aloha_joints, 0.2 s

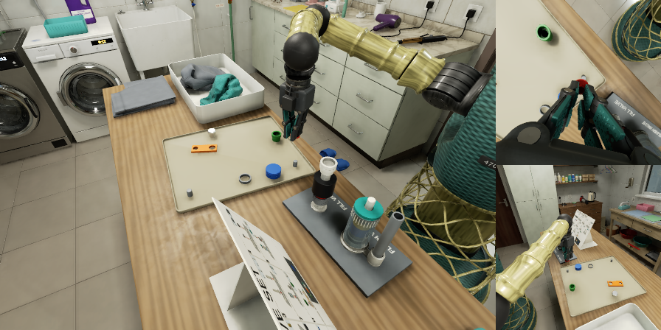R joints 137 70 58 115 -71 -96 28, 606 -409 147, -1 0 -100, -24 97 0, 11. Torso joints 457. Camera 1102 39 612, -43 -60 -67, -79 61 -3
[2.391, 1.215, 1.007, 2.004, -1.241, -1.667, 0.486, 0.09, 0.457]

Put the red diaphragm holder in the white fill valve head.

[2.386, 1.114, 1.034, 1.961, -1.183, -1.642, 0.798, 0.00, 0.457]
